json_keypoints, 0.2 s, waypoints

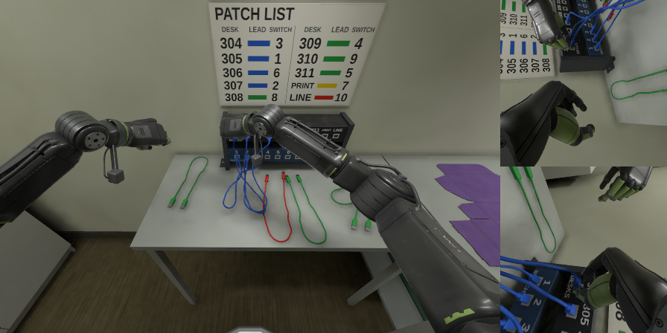R 673 57 988, 73 -1 -68, 8 99 7, 2, tips 17 34 123, 17 56 125, 6 45 63, -10 43 56, -22 42 51. L 593 298 1006, 63 32 -71, -46 89 -1, 15, tips 15 -26 124, 15 -68 125, 7 -43 74, -10 -40 66, -22 -39 59. Base. Head 0 42. Camera 105 1 1350, 75 0 -66, 0 -100 0
{"right": {"points": [584.6, 58.3, 1069.9, 671.7, 45.9, 987.6, 673.6, 67.5, 989.2], "thumb": [16.7, 34.1, 123.4], "index": [16.8, 56.4, 125.0], "middle": [6.4, 45.1, 62.7], "ring": [-10.1, 43.5, 55.6], "little": [-22.2, 41.8, 50.9]}, "left": {"points": [517.2, 259.9, 1090.6, 585.0, 313.8, 1005.7, 601.2, 282.5, 1006.1], "thumb": [14.9, -25.6, 124.1], "index": [15.4, -68.2, 125.1], "middle": [6.7, -43.4, 73.8], "ring": [-9.7, -40.3, 65.7], "little": [-21.5, -38.9, 59.2]}, "base": [0.0, 0.0, 0.000], "head": [0.000, 0.726]}

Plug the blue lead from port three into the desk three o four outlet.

{"right": {"points": [586.6, 56.5, 1068.1, 673.9, 45.0, 986.0, 675.6, 64.9, 987.4], "thumb": [19.5, 61.9, 111.1], "index": [21.3, 29.3, 110.8], "middle": [6.4, 45.1, 62.8], "ring": [-10.3, 43.6, 55.3], "little": [-21.8, 41.8, 51.1]}, "left": {"points": [517.7, 260.1, 1090.3, 585.5, 313.9, 1005.4, 601.5, 282.9, 1005.7], "thumb": [15.1, -25.5, 123.7], "index": [14.9, -67.6, 124.9], "middle": [6.6, -43.6, 73.3], "ring": [-9.7, -40.2, 65.8], "little": [-21.0, -38.8, 58.4]}, "base": [0.1, 0.1, 0.000]}
